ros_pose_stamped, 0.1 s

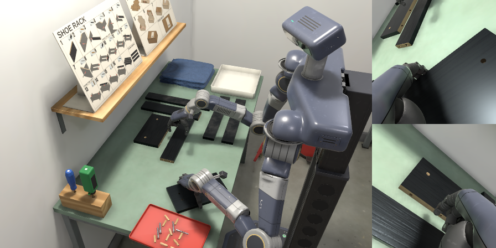R 558 -178 60, 0 1 -100, 100 1 0, 47, tips 15 4 125, 15 89 125, 6 44 75, -10 40 66, -21 39 60. L 380 135 6, 0 0 -100, -65 76 0, 96, tips 16 27 115, 21 -120 115, 4 -120 117, -12 -120 113, -28 -111 97. Base. Camera 131 1002 1093, 24 -75 -62, -95 -31 0
right_pose: {position: {x: 0.5585, y: -0.1779, z: 0.0603}, orientation: {x: -0.703, y: -0.711, z: -0.004, w: 0.001}}
right_gripper: {position: 0.0474}
right_thumb: {thumb_x: 0.0148, thumb_y: 0.0041, thumb_z: 0.1245}
right_index: {index_x: 0.0154, index_y: 0.0893, index_z: 0.1255}
right_middle: {middle_x: 0.0062, middle_y: 0.0437, middle_z: 0.0747}
right_ring: {ring_x: -0.0100, ring_y: 0.0400, ring_z: 0.0663}
right_little: {little_x: -0.0213, little_y: 0.0391, little_z: 0.0596}
left_pose: {position: {x: 0.3804, y: 0.1349, z: 0.0060}, orientation: {x: 0.344, y: -0.939, z: -0.001, w: 0.001}}
left_gripper: {position: 0.0960}
left_thumb: {thumb_x: 0.0165, thumb_y: 0.0269, thumb_z: 0.1148}
left_index: {index_x: 0.0209, index_y: -0.1204, index_z: 0.1149}
left_middle: {middle_x: 0.0040, middle_y: -0.1199, middle_z: 0.1172}
left_ring: {ring_x: -0.0121, ring_y: -0.1196, ring_z: 0.1135}
left_little: {little_x: -0.0277, little_y: -0.1115, little_z: 0.0972}
base: {forward: 0.0000, left: 0.0000, turn_left: 0.000}

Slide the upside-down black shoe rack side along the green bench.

right_pose: {position: {x: 0.5589, y: -0.1779, z: 0.0599}, orientation: {x: -0.703, y: -0.711, z: -0.004, w: 0.001}}
right_gripper: {position: 0.0472}
right_thumb: {thumb_x: 0.0146, thumb_y: 0.0039, thumb_z: 0.1245}
right_index: {index_x: 0.0154, index_y: 0.0895, index_z: 0.1255}
right_ring: {ring_x: -0.0100, ring_y: 0.0400, ring_z: 0.0669}
right_little: {little_x: -0.0206, little_y: 0.0386, little_z: 0.0597}
left_pose: {position: {x: 0.4030, y: 0.1319, z: 0.0044}, orientation: {x: 0.294, y: -0.956, z: -0.001, w: -0.001}}
left_thumb: {thumb_x: 0.0122, thumb_y: 0.0180, thumb_z: 0.1188}
left_index: {index_x: 0.0208, index_y: -0.1102, index_z: 0.1194}
left_middle: {middle_x: 0.0040, middle_y: -0.1139, middle_z: 0.1191}
left_ring: {ring_x: -0.0115, ring_y: -0.1147, ring_z: 0.1155}
left_little: {little_x: -0.0277, little_y: -0.1116, little_z: 0.0975}
